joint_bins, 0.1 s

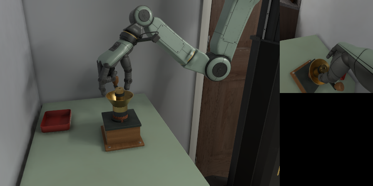R joints 9 8 122 17 -96 -22, 567 -4 201, 0 0 -100, 95 33 0, 47, tips 20 10 149, 19 102 150, 8 52 89, -13 48 80. Torso joints 726. Camera 704 761 504, -26 -89 -38, -96 28 0

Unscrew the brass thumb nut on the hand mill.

128 131 124 128 129 128 104 128 128 128 128 128 128 128 128 128 128 128 128 128
